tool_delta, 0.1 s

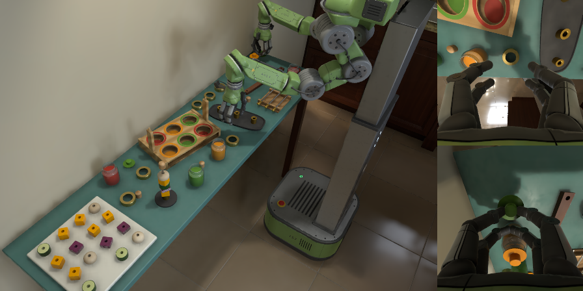R 256 1059 1799, -1 100 1, 78 1 -63, 14, tips 19 -13 146, 18 17 146, -18 5 142, -18 -5 142. L 83 982 1170, 0 100 0, 58 0 82, 59, tips 18 38 146, 18 -38 147, -18 -38 147, -18 38 147. Base. Camera 1131, 2 70 71, 100 -3 0

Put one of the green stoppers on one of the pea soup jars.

R485509450499500496486t500525487i500463479m500475484r500524485 L499500500500500500501t500500500i500500500m500500500r500500500 B500500500
